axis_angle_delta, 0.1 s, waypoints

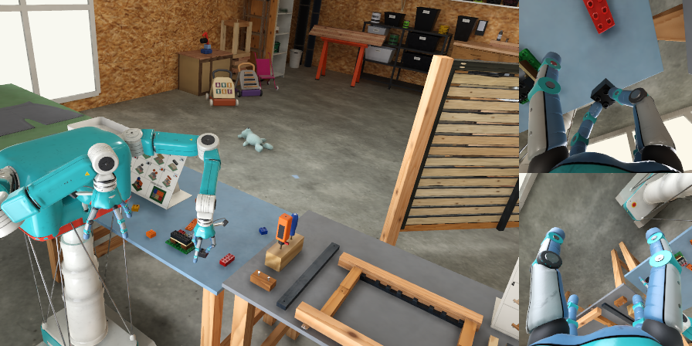R 459 -155 422, 0 0 -100, 0 100 0, 126, tips 0 -73 123, 72 0 123, 0 72 123, -72 0 123. L 480 248 109, 0 -1 -100, 95 31 0, 18, tips 0 15 124, 77 0 122, 0 -16 124, -78 0 121. Base. Camera 1318 -740 1129, -47 76 -45, 82 57 10

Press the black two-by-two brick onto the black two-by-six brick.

right position: -0.1 0.0 0.0
left position: -5.9 1.9 0.3; rotation: 0.07 0.08 -0.99 5.6; gripper: 0.3; thumb: 0.0 -1.0 -0.5; index: -0.1 0.0 0.0; middle: 0.0 1.5 -0.7; ring: 0.1 0.0 0.0
base: 0.0 0.0 0.0
